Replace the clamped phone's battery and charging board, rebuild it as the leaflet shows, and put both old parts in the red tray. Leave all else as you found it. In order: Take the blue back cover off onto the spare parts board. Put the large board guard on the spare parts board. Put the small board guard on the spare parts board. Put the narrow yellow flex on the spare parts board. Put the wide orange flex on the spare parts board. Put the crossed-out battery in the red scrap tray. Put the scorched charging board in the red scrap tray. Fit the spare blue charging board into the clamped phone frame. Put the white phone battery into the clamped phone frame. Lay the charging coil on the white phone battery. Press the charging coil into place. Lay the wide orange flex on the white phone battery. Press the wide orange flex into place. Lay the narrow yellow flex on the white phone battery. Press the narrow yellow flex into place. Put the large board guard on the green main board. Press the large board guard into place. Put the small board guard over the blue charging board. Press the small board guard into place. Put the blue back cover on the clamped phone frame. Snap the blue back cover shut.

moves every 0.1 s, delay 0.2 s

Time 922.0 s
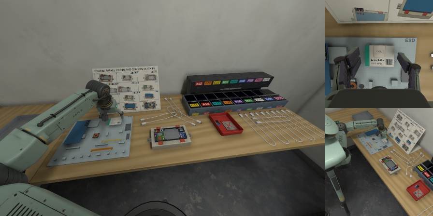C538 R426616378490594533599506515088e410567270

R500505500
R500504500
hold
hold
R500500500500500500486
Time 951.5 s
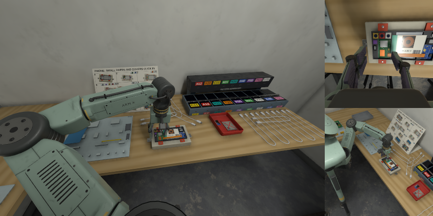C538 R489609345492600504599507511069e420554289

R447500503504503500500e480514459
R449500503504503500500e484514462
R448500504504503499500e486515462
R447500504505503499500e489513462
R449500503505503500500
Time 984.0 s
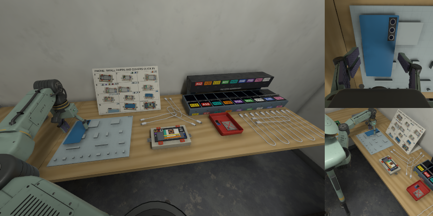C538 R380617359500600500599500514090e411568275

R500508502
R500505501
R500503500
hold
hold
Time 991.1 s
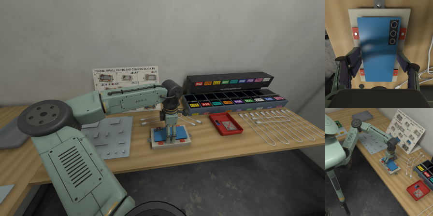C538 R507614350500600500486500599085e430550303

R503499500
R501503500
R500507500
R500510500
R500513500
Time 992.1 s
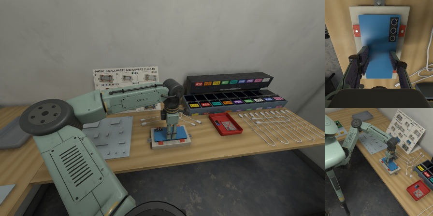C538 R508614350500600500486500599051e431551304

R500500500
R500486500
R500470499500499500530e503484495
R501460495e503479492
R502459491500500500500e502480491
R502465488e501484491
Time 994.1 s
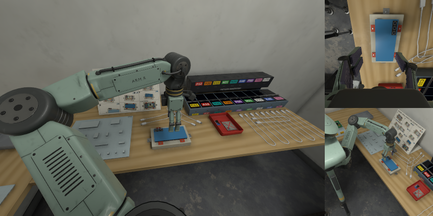C538 R509589344500600500486500599080e432540298

done
